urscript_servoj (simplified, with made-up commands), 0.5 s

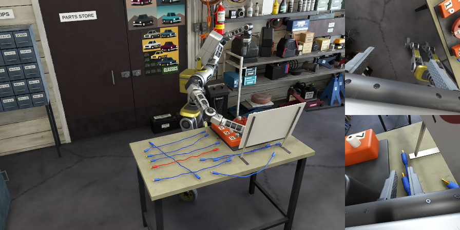R joints 56 41 -68 51 131 -36 106, 653 -264 62, 62 59 -52, 69 -72 0, 23. L joints -4 134 34 83 135 -115 19, 325 360 520, 0 0 -100, 0 -100 0, 110. Torso joints 478. Base. Camera 787 -2089 1151, -39 80 -45, 91 42 -4
right: servoj([0.9823, 0.7230, -1.1841, 0.8933, 2.2802, -0.6301, 1.8454])
right: rq_move(203)
left: servoj([-0.0645, 2.3312, 0.5916, 1.4543, 2.3610, -2.0117, 0.3363])
left: rq_move(0)
set_torso([0.478])
set_base([0.000, 0.000, 0.0000])

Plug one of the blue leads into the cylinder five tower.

right: servoj([0.9057, 0.6384, -1.1030, 0.7600, 2.3154, -0.6375, 1.7057])
set_base([0.000, 0.000, 0.0001])
